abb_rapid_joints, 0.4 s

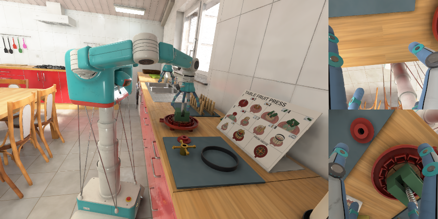R joints 99 39 -91 79 107 -79 -42, 520 -123 179, 0 0 -100, -16 99 0, 126, tips 0 -73 123, 72 0 123, 0 72 123, -73 0 123. L joints 86 70 -65 121 -74 94 36, 374 244 241, -1 1 -100, 83 -55 -1, 102, tips 0 57 123, 90 0 114, 0 -57 123, -90 0 114. Torso joints 532. Base. Camera 478 -940 416, -8 94 -32, 99 11 8
T_ROB_R: MoveAbsJ [99.3,39.2,-90.8,79.1,106.8,-79.2,-42.2], vmax, fine, tool0;
T_ROB_R: g_MoveTo 126.1;
T_ROB_R: Set_thumb [0.0,-72.8,123.4];
T_ROB_R: Set_index [72.3,0.0,123.0];
T_ROB_R: Set_middle [0.0,72.4,123.0];
T_ROB_R: Set_ring [-72.8,0.0,123.0];
T_ROB_L: MoveAbsJ [86.2,70.5,-65.1,120.8,-74.3,94.4,36.4], vmax, fine, tool0;
T_ROB_L: g_MoveTo 101.5;
T_ROB_L: Set_thumb [0.0,57.4,123.2];
T_ROB_L: Set_index [89.8,0.0,114.0];
T_ROB_L: Set_middle [0.0,-57.5,123.3];
T_ROB_L: Set_ring [-90.0,0.0,113.8];
Set_torso [531.8];
Set_base [0.0,0.0,0.0];

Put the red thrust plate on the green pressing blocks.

T_ROB_R: MoveAbsJ [94.4,42.8,-91.9,81.0,103.5,-76.0,-46.6], vmax, fine, tool0;
T_ROB_R: g_MoveTo 99.7;
T_ROB_R: Set_thumb [0.0,-57.1,123.8];
T_ROB_R: Set_index [53.0,0.0,123.4];
T_ROB_R: Set_middle [0.0,53.5,123.6];
T_ROB_R: Set_ring [-53.0,0.0,123.5];
T_ROB_L: MoveAbsJ [86.3,70.4,-65.1,120.8,-74.3,94.4,36.5], vmax, fine, tool0;
T_ROB_L: g_MoveTo 102.2;
T_ROB_L: Set_thumb [0.0,57.9,123.1];
T_ROB_L: Set_index [93.6,0.0,110.5];
T_ROB_L: Set_middle [0.0,-57.8,123.3];
T_ROB_L: Set_ring [-94.2,0.0,110.1];
